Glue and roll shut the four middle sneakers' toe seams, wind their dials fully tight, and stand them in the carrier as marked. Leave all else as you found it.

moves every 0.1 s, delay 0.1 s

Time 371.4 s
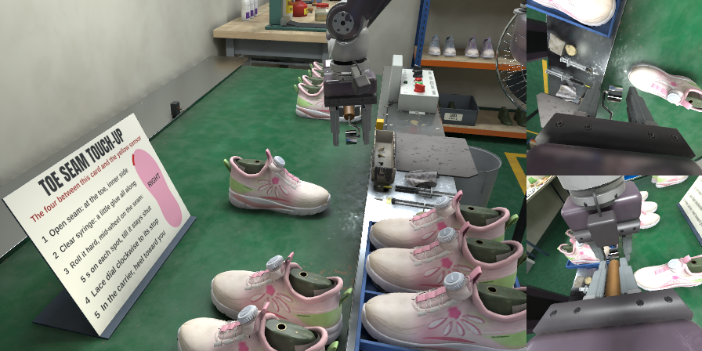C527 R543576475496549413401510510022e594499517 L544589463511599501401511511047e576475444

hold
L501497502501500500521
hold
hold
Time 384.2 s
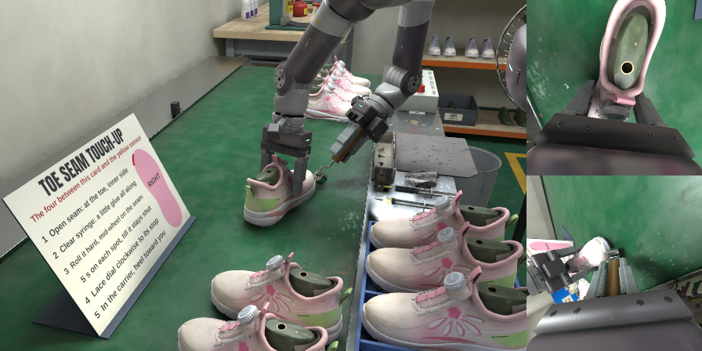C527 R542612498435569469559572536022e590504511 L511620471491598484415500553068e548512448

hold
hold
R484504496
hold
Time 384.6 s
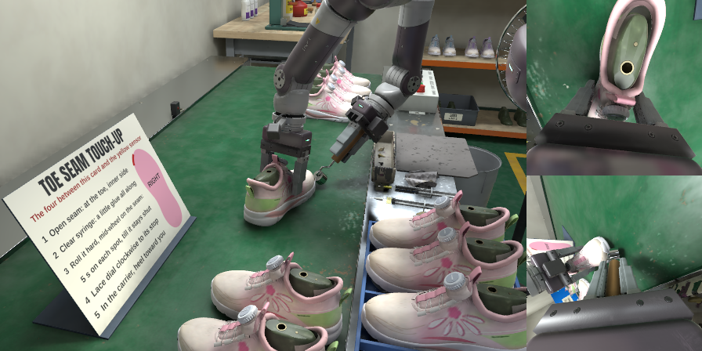C527 R542612498435569469559572536022e590504511 L511620471491598484415500553068e548512448

hold
hold
hold
hold
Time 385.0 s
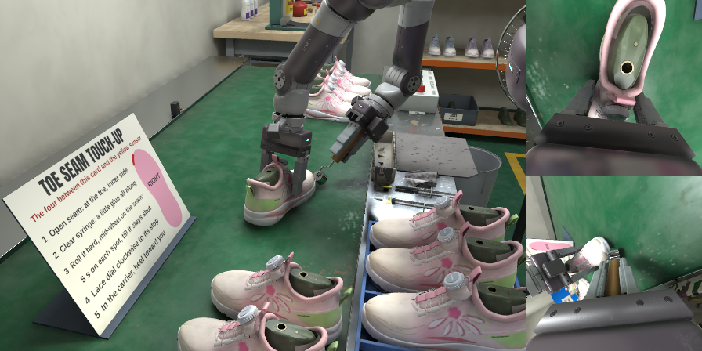C527 R542612498435569469559572536022e590504511 L511620471491598484415500553068e548512448

hold
hold
hold
hold
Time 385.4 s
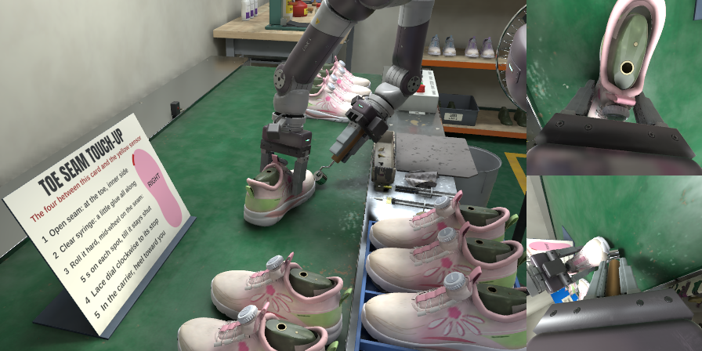C527 R542612498435569469559572536022e590504511 L511620471491598484415500553068e548512448

hold
hold
hold
hold
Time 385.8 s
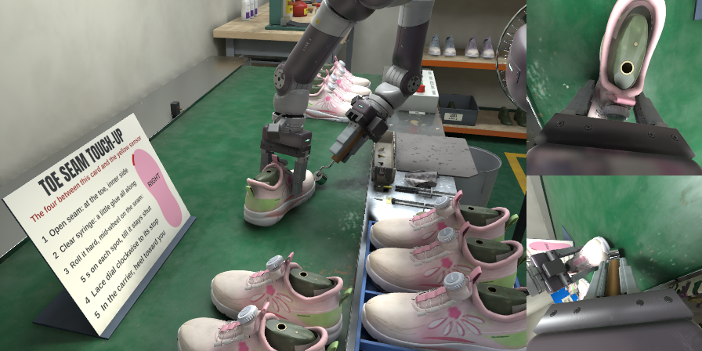C527 R542612498435569469560572536022e590504511 L511620471491598484415500553068e548512448

hold
hold
R483504496
hold
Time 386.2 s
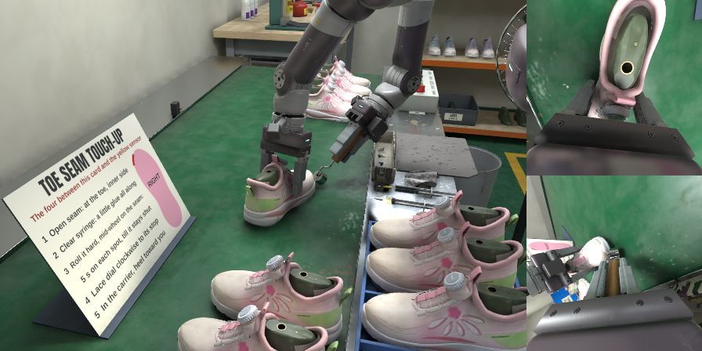C527 R542612498435569469560572536022e590504511 L511620471491598484415500553068e548512448

R484504496
hold
hold
hold
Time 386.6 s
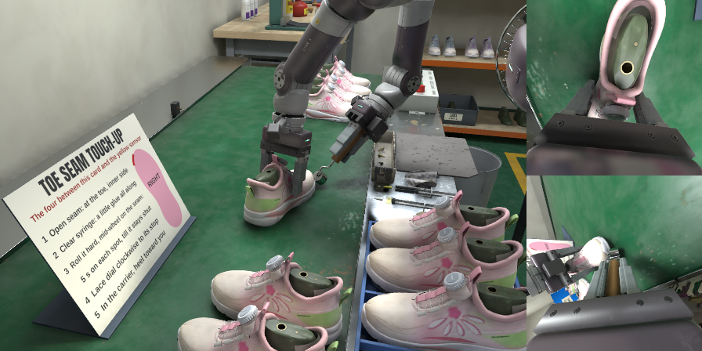C527 R542612498435569469560572536022e590504511 L511620471491598484415500552068e548512448

hold
hold
hold
hold
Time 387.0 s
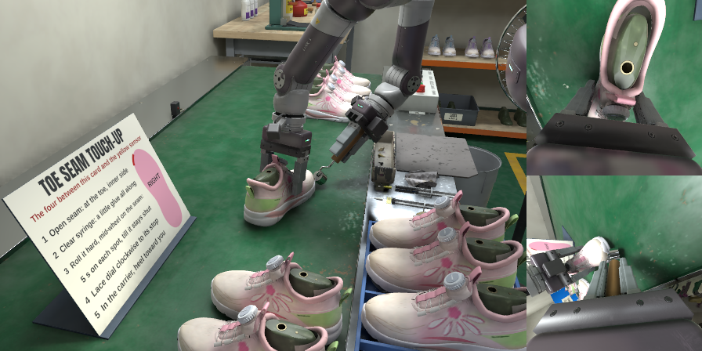C527 R542612498435569469560572536022e590504511 L511620471491598484415500552068e548512448

hold
hold
hold
hold
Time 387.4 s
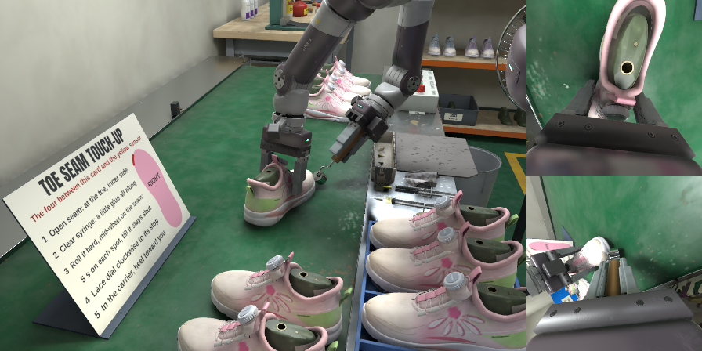C527 R542612498435569469560572536022e590504511 L511620471491598484415500552068e548512448

R483504496
hold
R484504497
hold
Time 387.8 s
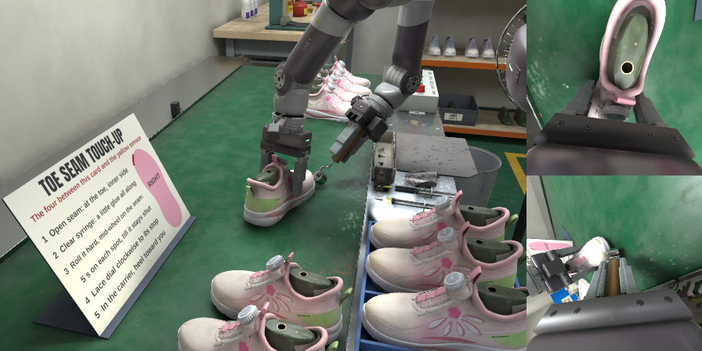C527 R542612498435570469560572536022e590504511 L511620471491598484415500552068e548512448

hold
R483504496
hold
R484504496
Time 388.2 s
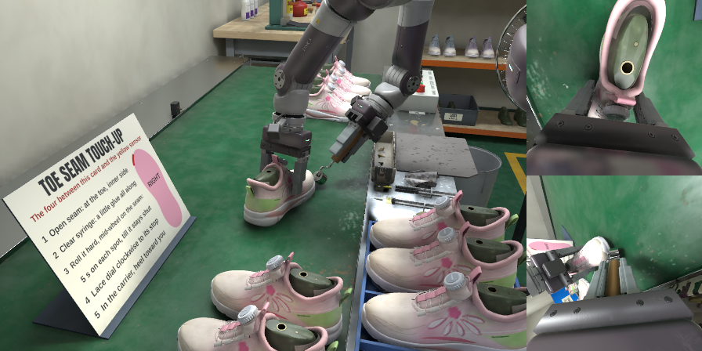C527 R542612498435570469560572536022e589504511 L511620471490598484415500552068e548512448

hold
hold
hold
hold
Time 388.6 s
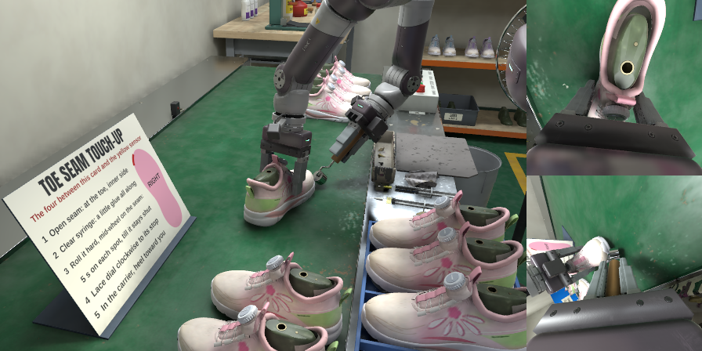C527 R542612498435569469560572536022e590504511 L511620471490598484415500552068e548512448

hold
hold
hold
hold
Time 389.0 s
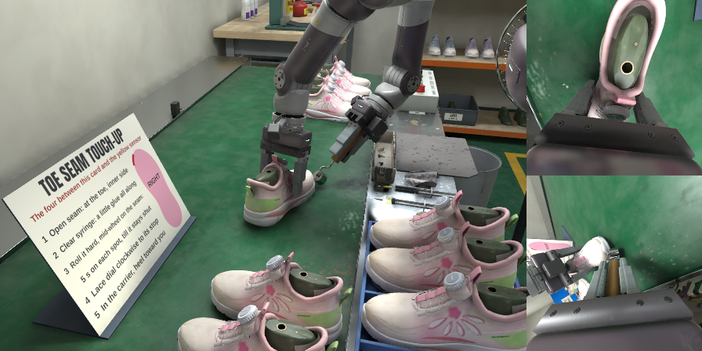C527 R542612498435569469560572536022e590504511 L511620471490598484415500552068e548512448

hold
R483504496
hold
R484504497
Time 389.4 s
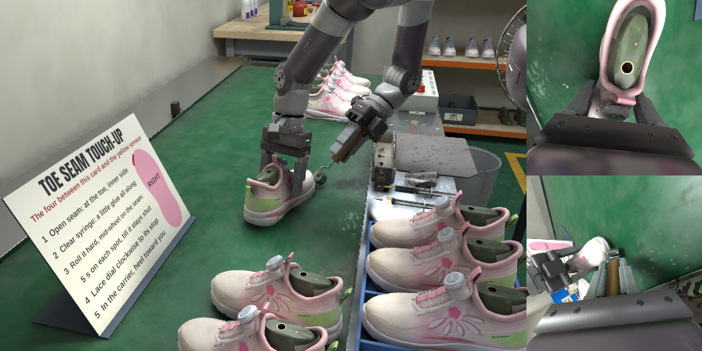C527 R542612498435570469560572536022e589504511 L511620471490598484415500552068e548512448

hold
hold
hold
hold
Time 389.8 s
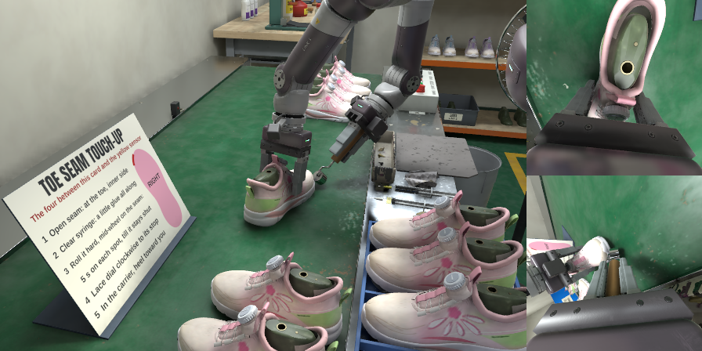C527 R542612498435569469560572536022e590504511 L511620471490598484415500552068e548512448

hold
hold
R489503498
R494500501 L501510501
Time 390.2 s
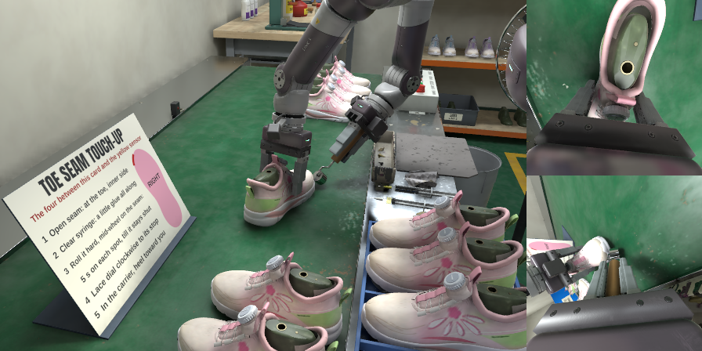C527 R542612498435569469559572536022e590504511 L511620471490598484415500552068e548511448

R501493504 L501509501
R509482507 L501507501
R514471506 L501503500
R511461506500501500500 L501500500500506501500
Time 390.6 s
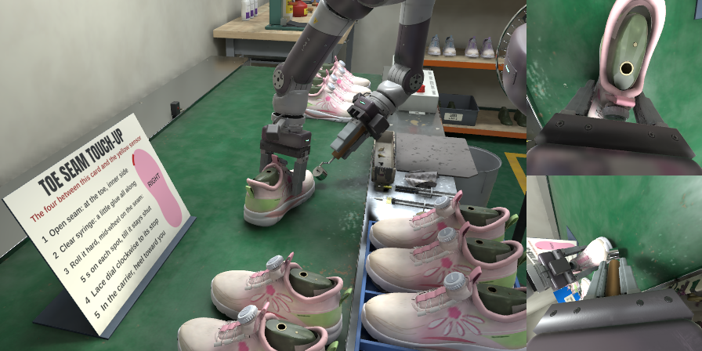C527 R544607500433567469557574535022e593498513 L511620471491599485415500553068e548510448

R506458507503503499500 L501498500500512500500
R505461512507506497500 L501497499500519500500
R506470524514513492500 L501497499501528500500
R509479534520519489500 L501497499501533501500
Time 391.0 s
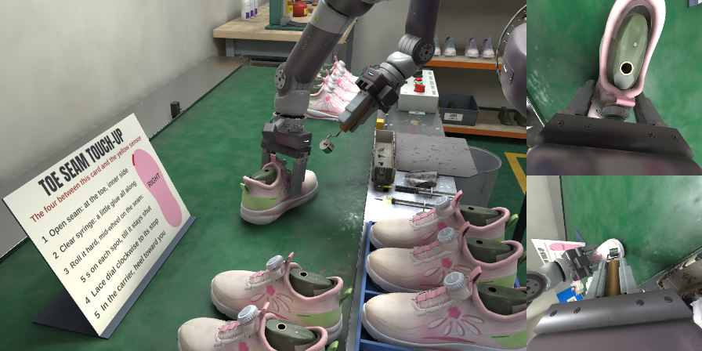C527 R547591505433571479563569536022e599480509 L511620471488599487428500569068e549507448

R513488534522521488500 L501497499500528501500
R517493529520520489500 L501498499500521500500
R519496526519518490500e506495477 L500499500500516500500
R526499524520519489500 L500499500500511500500
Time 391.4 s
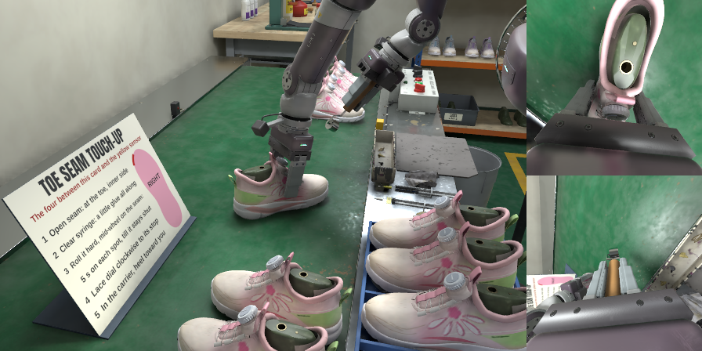C527 R552586519445581520582548532022e605473498 L511620471484599493459500591068e549505448

R536502524521522487500 L500500500500507500500
R540504521520520488500 L501500499
R535503515517516490500
R524502508511510493500 L501499499500501500515
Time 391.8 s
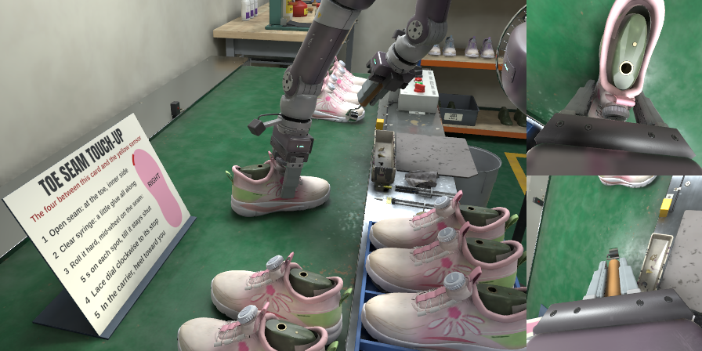C527 R565587529468578554595527518022e597475493 L511620471484598494467500595068e548505447

R512501502505505497500
L502499499500500500500
R502499499
R506500500502501499500 L501497499
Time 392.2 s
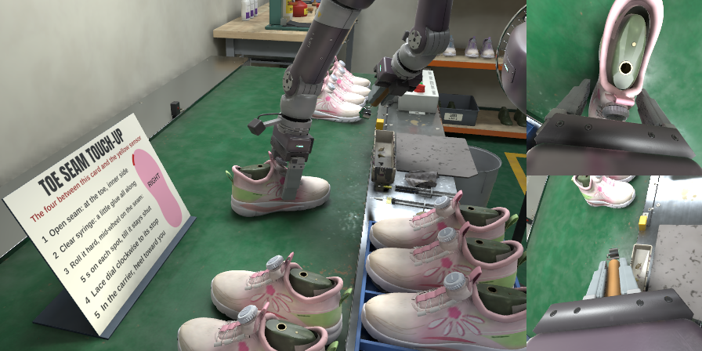C527 R569588530475575561597522513022e595476492 L511620471483598495468500595083e549505448

R514502502505504497500 L501493499
R526505503509508495500 L501487499499500503500
R540508504513512493500 L503479500498500508500
R552511505516515492500e477534487 L506472501495500513500
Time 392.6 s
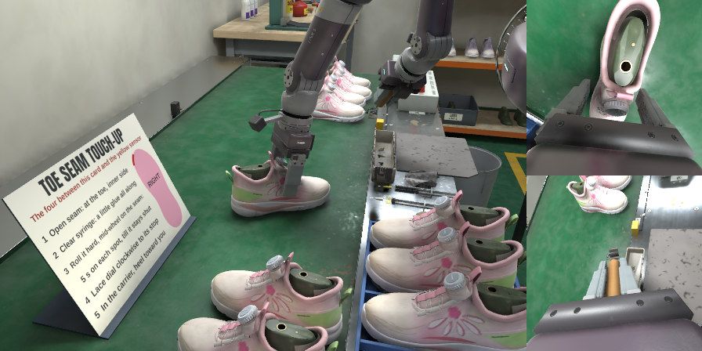C527 R577590531484570569599516507022e591482489 L511616471481598494468500595083e551499448

R559513504518517491500 L508468502493500518500
R560514502518517490500 L508468502493499521500
R556513501516515491500 L508470502493499522500
R546511499512512493500 L506475502494500518460
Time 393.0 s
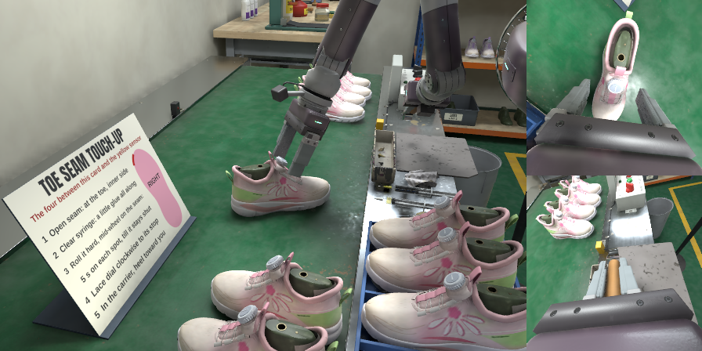C527 R601596533511551585599503485022e584500484 L514603472457589486468500595083e563492451

R533507499509508495500 L505482502496500512460
R519504499505505497500 L503490500497500507465
R508501499
hold
